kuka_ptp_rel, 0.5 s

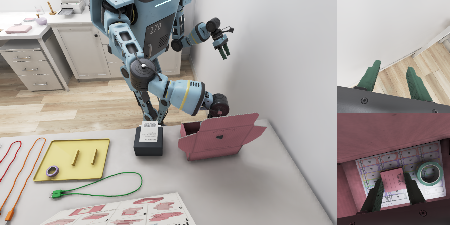R joints 82 31 -80 56 64 -74 73, 618 -327 27, 12 -13 -98, -71 -70 0, 39. L joints 13 6 3 136 7 -95 3, 418 283 117, 62 0 -79, 1 -100 0, 50. Torso joints 483. Base. Camera 693 -788 693, -38 56 -74, 82 57 1

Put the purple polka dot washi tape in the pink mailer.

R: PTP_REL {A1 0.05, A2 0.01, A3 0.01, A4 0.06, A5 0.00, A6 -0.09, A7 0.01}
R: GRIP(58.3)
